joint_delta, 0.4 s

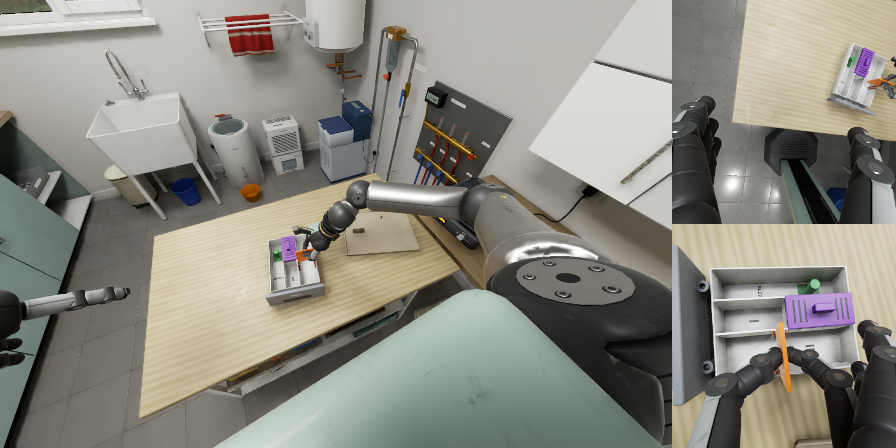R joints 51 51 -72 101 -49 -15 138, 552 -151 119, 29 43 -86, 94 -30 16, 0, tips 0 -8 144, 23 78 145, 0 6 146, -23 78 145. L joints -51 107 81 144 -84 11 -106, 417 274 425, 37 -12 -92, -1 -99 12, 126, tips 0 76 145, 23 -74 147, 0 -74 147, -23 -74 147. Torso joints 921. Base. Head -28 50. Camera 123 -36 783, 56 -31 -77, -47 -88 0

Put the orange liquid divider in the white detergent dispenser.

R494497500501507488508500t500525485i500500499m500460469r500501499 B500500500
